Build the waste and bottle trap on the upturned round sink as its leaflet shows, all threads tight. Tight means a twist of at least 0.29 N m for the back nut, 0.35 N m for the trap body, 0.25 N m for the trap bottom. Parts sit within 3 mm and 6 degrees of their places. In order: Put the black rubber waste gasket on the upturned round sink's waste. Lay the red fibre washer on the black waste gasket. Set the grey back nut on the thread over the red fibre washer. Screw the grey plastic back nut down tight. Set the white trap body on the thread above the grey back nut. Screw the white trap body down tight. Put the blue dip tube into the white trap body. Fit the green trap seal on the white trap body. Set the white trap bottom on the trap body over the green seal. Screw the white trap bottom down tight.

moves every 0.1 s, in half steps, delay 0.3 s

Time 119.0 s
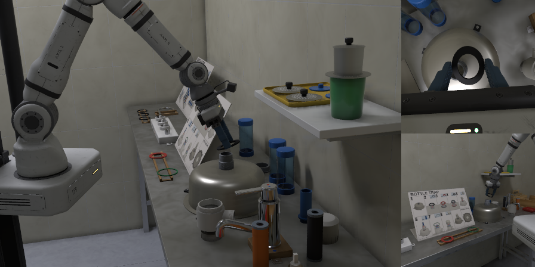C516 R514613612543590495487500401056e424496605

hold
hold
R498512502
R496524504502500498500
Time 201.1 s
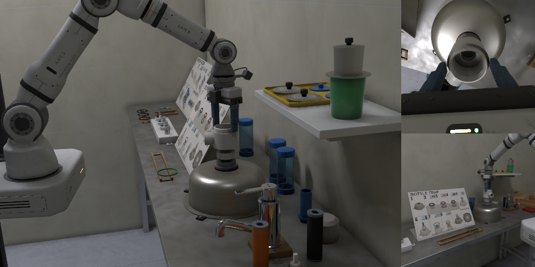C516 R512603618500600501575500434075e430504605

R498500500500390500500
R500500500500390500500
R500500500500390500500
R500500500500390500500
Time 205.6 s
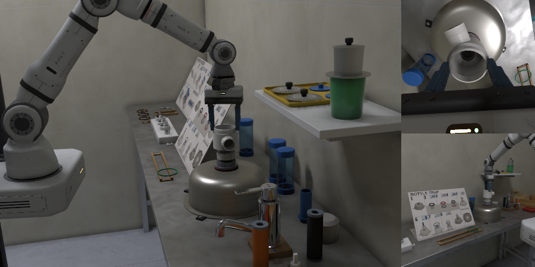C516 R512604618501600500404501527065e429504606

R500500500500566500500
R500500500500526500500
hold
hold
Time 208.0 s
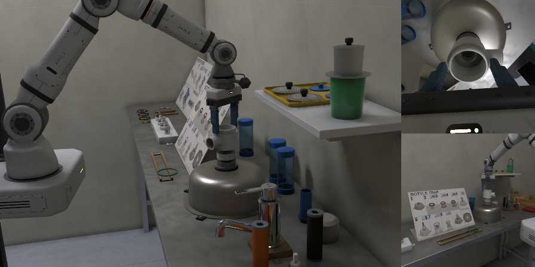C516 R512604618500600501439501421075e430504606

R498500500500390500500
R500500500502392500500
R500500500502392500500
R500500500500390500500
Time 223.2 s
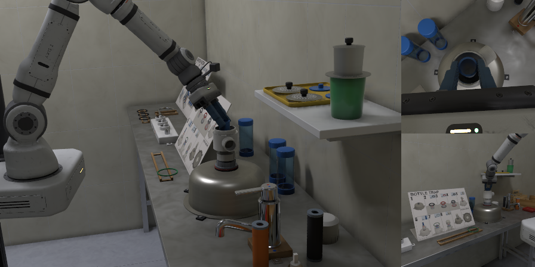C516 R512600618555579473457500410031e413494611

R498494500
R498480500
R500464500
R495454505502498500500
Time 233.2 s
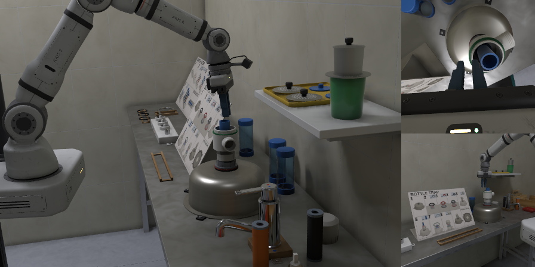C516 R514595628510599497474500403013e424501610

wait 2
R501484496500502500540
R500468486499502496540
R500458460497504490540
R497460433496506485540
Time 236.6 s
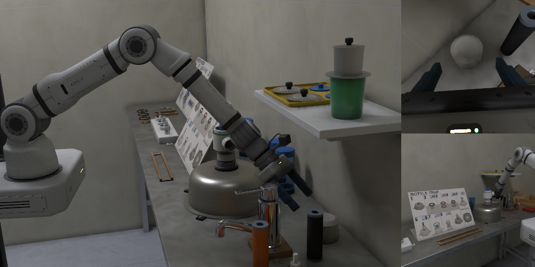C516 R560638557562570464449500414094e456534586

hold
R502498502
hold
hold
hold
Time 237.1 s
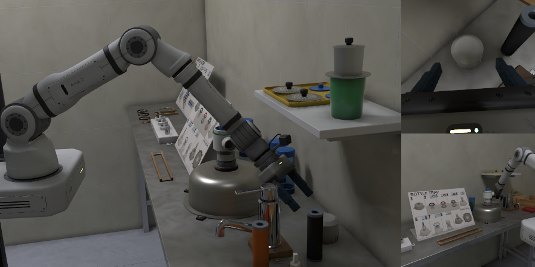C516 R560638557562570464449500414094e456534586

R509508495
R518516490
R524526485500502502500
R529530482
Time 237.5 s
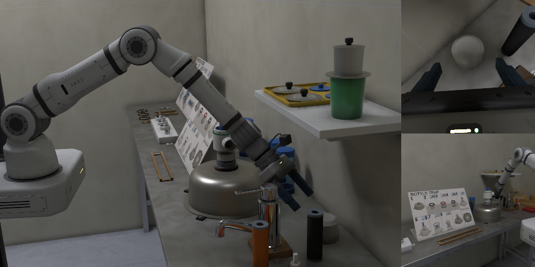C516 R560638557562570464449500414094e456535586

R531532482
R529532482
R529532484
R526530486
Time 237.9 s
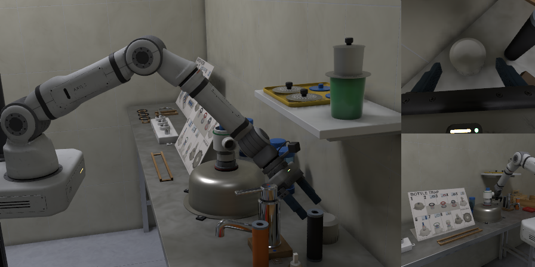C516 R567645553561570463448500414094e461544584

R524524487
R518518490
R509508495
hold
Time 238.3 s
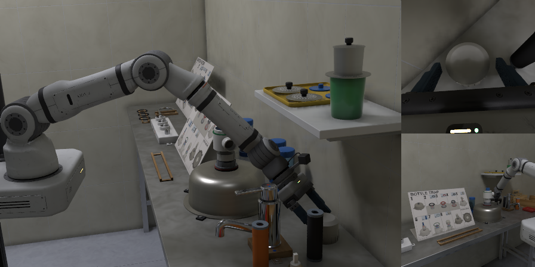C516 R572651550561570463448500414094e463551583

hold
hold
R500500500500500500469
hold
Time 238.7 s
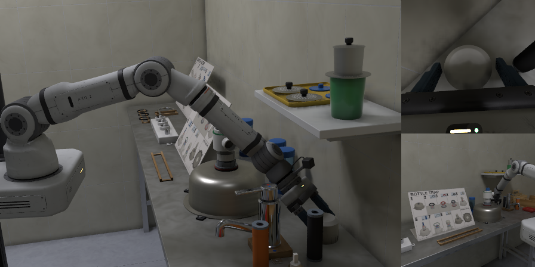C516 R573652549561570463449500414094e465555582

hold
hold
hold
hold
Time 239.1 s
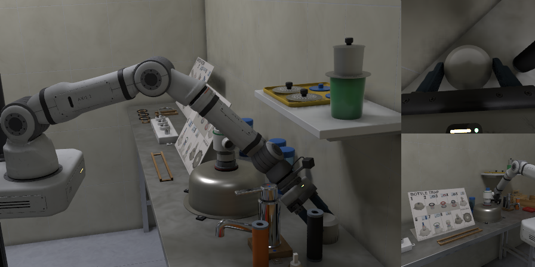C516 R573652549561570463449500414078e465555582

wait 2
R498484500
R494466501
R475448509
R453442520
R436438527
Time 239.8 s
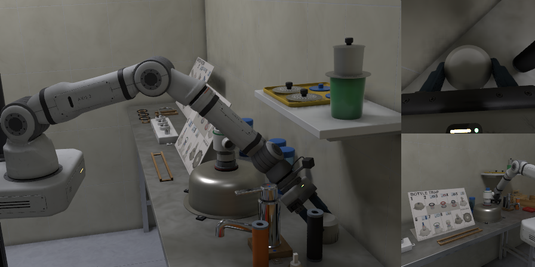C516 R573652549561570463449500414075e464554582

R427440530500500500500
R425440532
R425440532
R425438534
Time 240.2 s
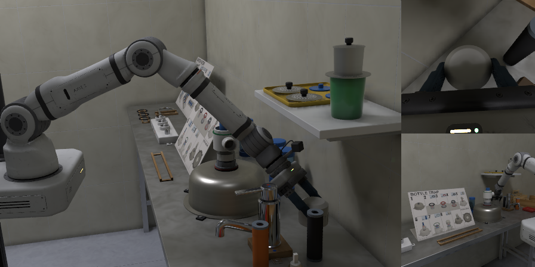C516 R565640553561570463449500414075e459540584

R429436534
R432434535
R434432535
R438430540
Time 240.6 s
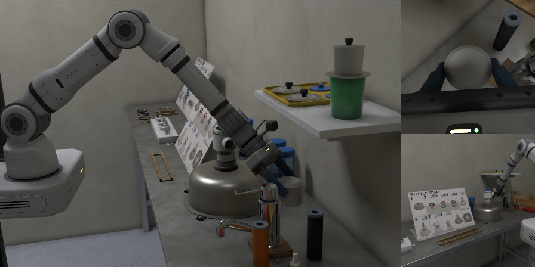C516 R550628560562570463449500414075e448522588

R442428542500498500500
R447426543
R451424544500496500500
R455422548500496502500
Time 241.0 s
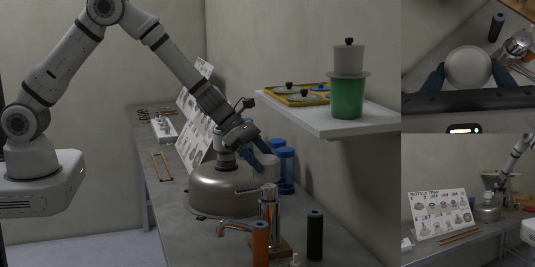C516 R536614568562570463449500414075e435507593

R458424553500496502500
R463426559500496500500
R469430564500496500500
R471440575
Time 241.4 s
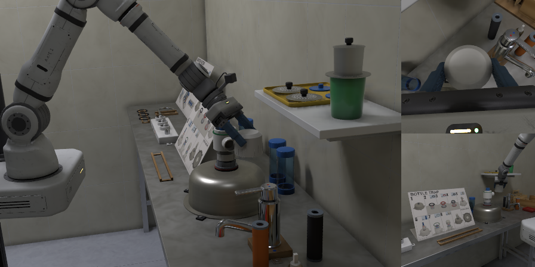C516 R525596579562570465451500413075e415494598

R474450583500496500500
R475468589500496500500
R473486591500496500500
R473504589
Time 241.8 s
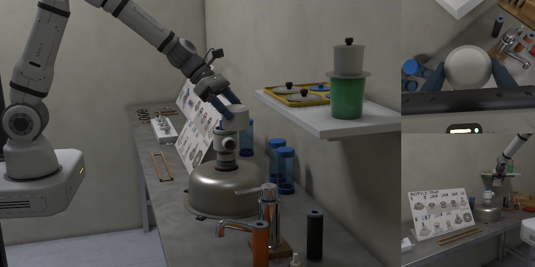C516 R519584591563570466453500412075e406490601

R474516581500496500500
R481520560
R487516538
R493508519
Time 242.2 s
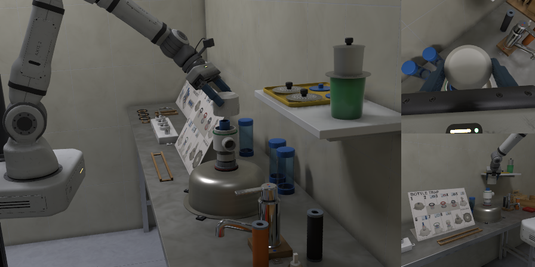C516 R513580610564569468455500411075e401489606

hold
R500500500
hold
hold
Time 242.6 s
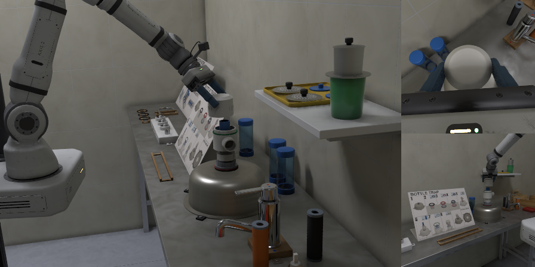C516 R510583619565570468456500410075e402489609

hold
R507504495
R516508490
R516516490
R509522493
R502526498
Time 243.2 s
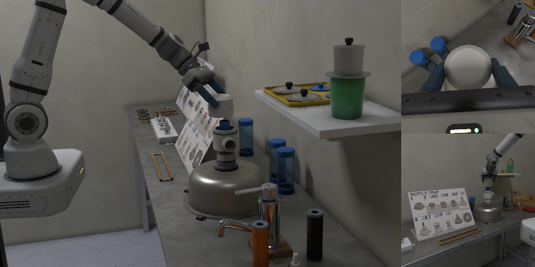C516 R511583619565570469456500410075e402490609

R500528500
R500528500
R500524500
R498520500
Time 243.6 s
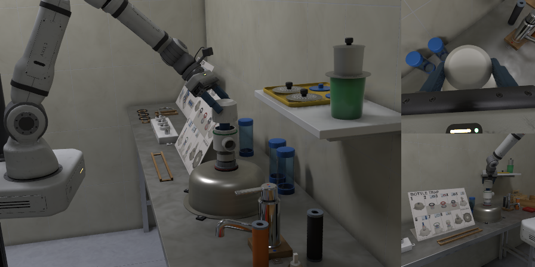C516 R513589617564570468456500410075e407492610

R500516500
R500508500
hold
hold
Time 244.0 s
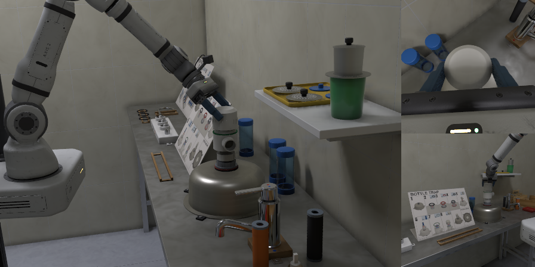C516 R513593617564570469456500410075e409493611

R500500500
hold
hold
hold
R500500500500500500513
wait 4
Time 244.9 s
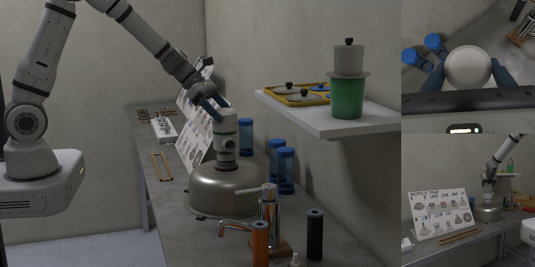C516 R513594617565570469456500410075e409493611

hold
R500500502501494504500
R499504504504480513500
R499504504507468519500
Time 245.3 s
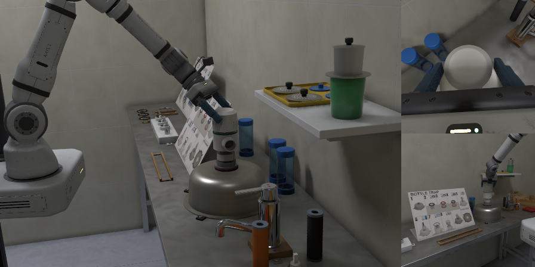C516 R513594617565570469456500410088e409493611

R499504504507464519500
R499502504505466519500
R499500506503468519500
R499498506503466519500
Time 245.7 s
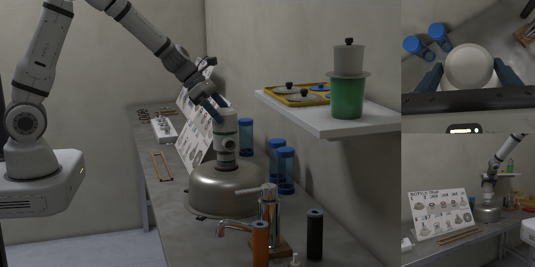C516 R513595618562577481471500404088e408492609

R499500504501466518500
R499500504499464520500
R497502504499464522500
R495502503496456526500
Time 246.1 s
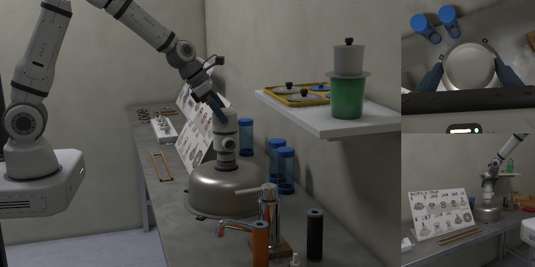C516 R513595619554584497495500400088e408491605

R495500503494444531500
R496500501491438533500
R496500499487436533500
R495498495482436530500
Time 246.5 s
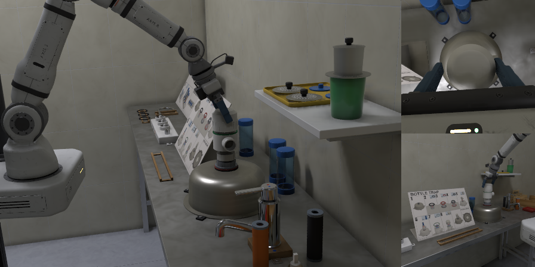C516 R513595619538592508524499403088e411493603

R495498493478438527500
R497498494479448523500
R499498494482460516500
R501498496489476509500
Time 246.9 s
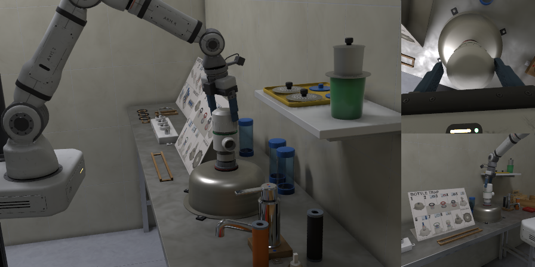C516 R512595619509599508569500427088e423499603

hold
hold
hold
hold
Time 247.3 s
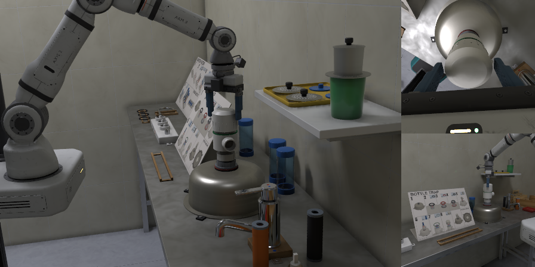C516 R512594618500600500581500442088e426501605

R498500500500500500475
hold
hold
hold
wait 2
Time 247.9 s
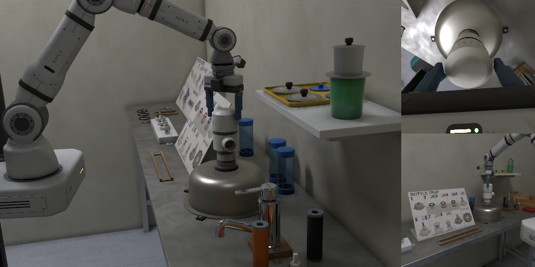C516 R511595618500600500581500442083e426501605

R500500502500518500500
R500500502500558500500
R500500502500594500500
R500500502498612500500
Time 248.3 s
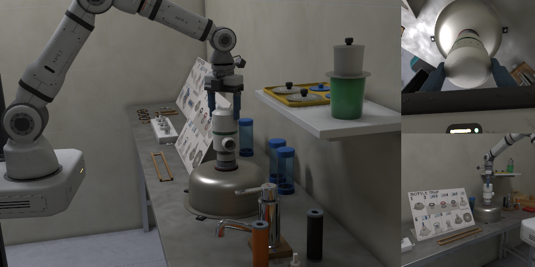C516 R512595618500600500581500442075e427501605

R500500502498614500500
R500500500498614500500
R500500500498612500500
R500500500498612500500
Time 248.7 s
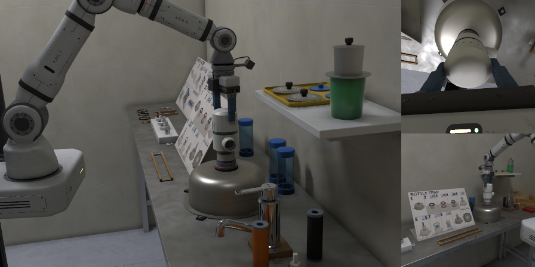C516 R512595618500600500537500407075e427502605

R500500500496614501500
R500500500496614501500
R498500500496614501500
R498500500496612501500
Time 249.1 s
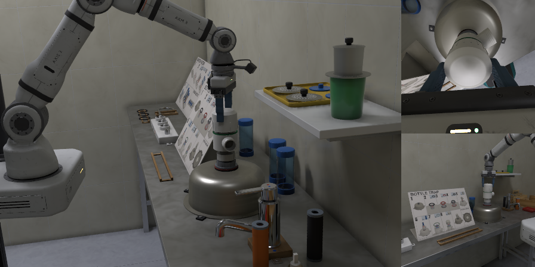C516 R512595618500600501457501410075e426501605

R498500500495612503500
R498500500497612504500
R498500500497614504500
R498500500499614504500
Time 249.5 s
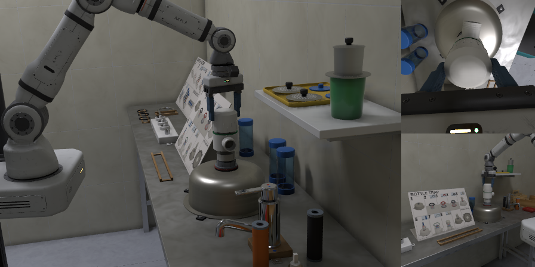C516 R512595618501600501405501470075e426501605

R498500500500614502500
R498500500500614502500
R498500500500596502500
R496500499500554502500
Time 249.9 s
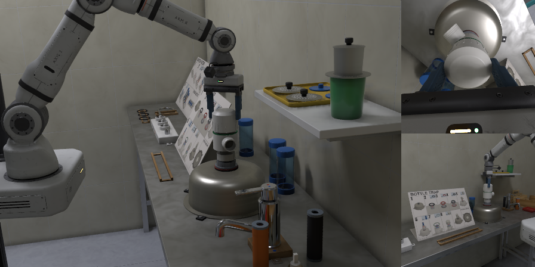C516 R512595618501600500413501549075e426501605

R496500499500518502500
hold
hold
R498498500500500500500
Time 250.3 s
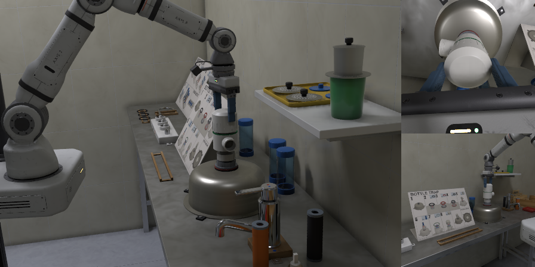C516 R512595618501600500459500591075e426501605

hold
hold
hold
R498498500500500500500
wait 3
R498498500500500500510
hold
hold
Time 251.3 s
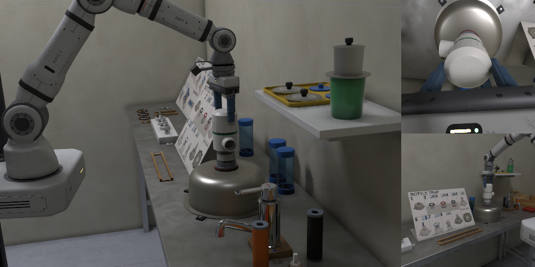C516 R512595618501600500461500592075e426501605

R500500500
R500500500500494500500
R500500500500458502500
R498500500502420502500
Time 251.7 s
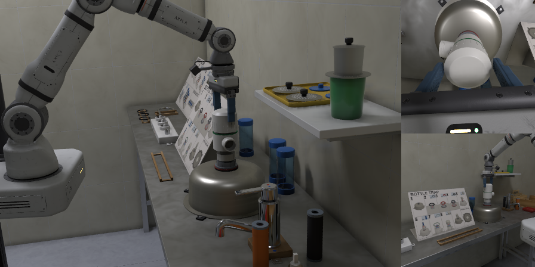C516 R512595618501600500461500592085e426501605

R500500500502398502500
R500500500502394500500
R500500500500392500500
R498500500500392500500
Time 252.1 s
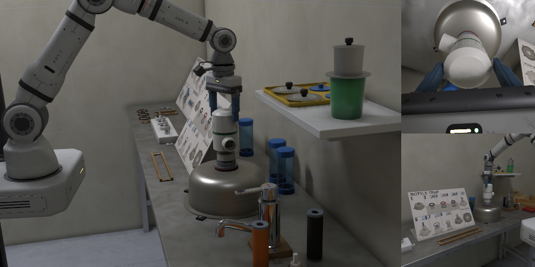C516 R512595618500600500430500571085e427502605

R498498500502394500500
R500498500502394500500
R500500500502394500500
R500500500500394500500
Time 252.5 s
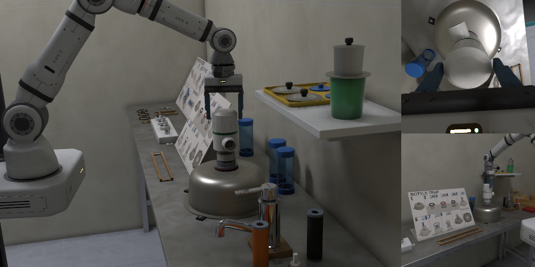C516 R511595618500600500400500501085e427502605

R500500500500394500500
R500500500500392500500
R500500500502392502500
R500500500502394502500
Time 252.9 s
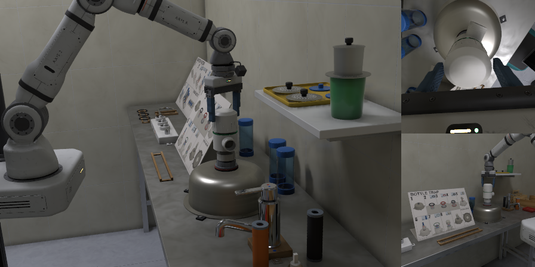C516 R512595618500600500427500432085e427502605

R500500500502394500500
R498500500500394500500
R498498500500394500500
R500498500502392500500
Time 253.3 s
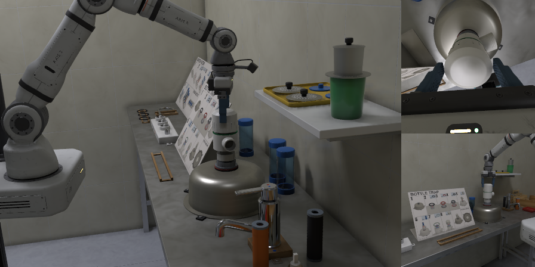C516 R512595618500600500496500400085e427502605

R500500500502392500500
R500500500500394500500
R500500500500394500500
R500500500502394500500
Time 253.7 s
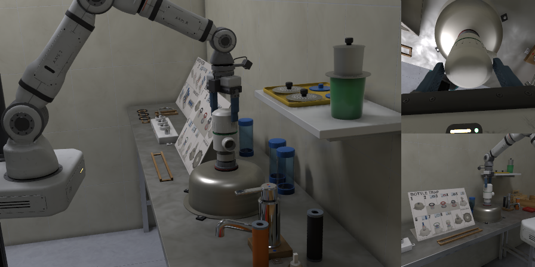C516 R512595618500600500567501426085e427502605

R500500500502394500500
R498498500500398500500
R498498500500432500500
R500500500500472500500
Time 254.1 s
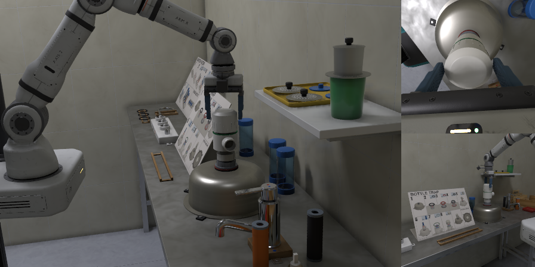C516 R512595618500600500600500493085e427502605

hold
hold
R498498500500500500478
hold
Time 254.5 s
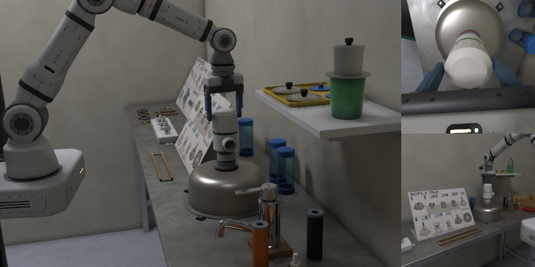C516 R512595618500600500594500533085e427502605

R500500500
hold
R498500500
hold
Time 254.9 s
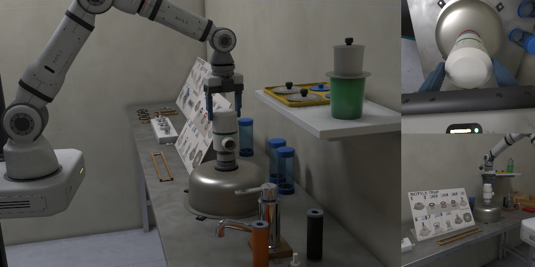C516 R512595618500600500594500533076e427502605

R498500500500506500500
R498500500500540500500
R498500500500578500500
R498500500500602500500
R498500500498608500500
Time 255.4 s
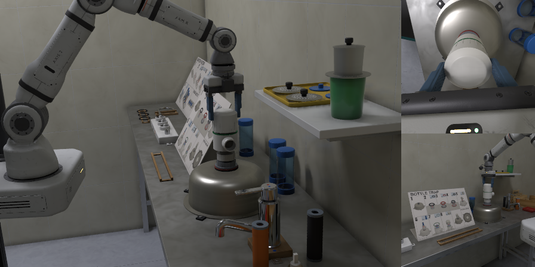C516 R512595618500600500597500523075e427502605

R498500500498608500500
R498500500498608500500
R498500500498608500500
R498500500498608500500
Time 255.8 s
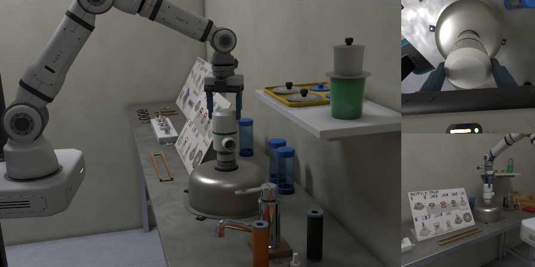C516 R512595618500600500591500459075e427502605

R498500500498608500500
R498500500496608501500
R496500499496608501500
R496500499496608501500
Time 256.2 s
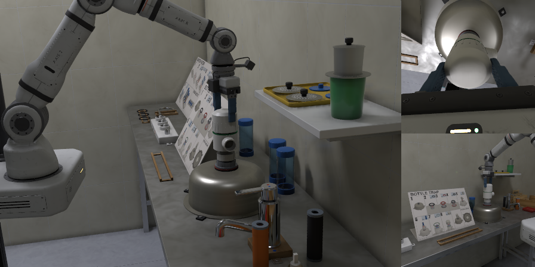C516 R512595618500600501528501404075e427502605

R496500499496608501500
R496500501496608501500
R498500502496606501500
R498500502495606503500
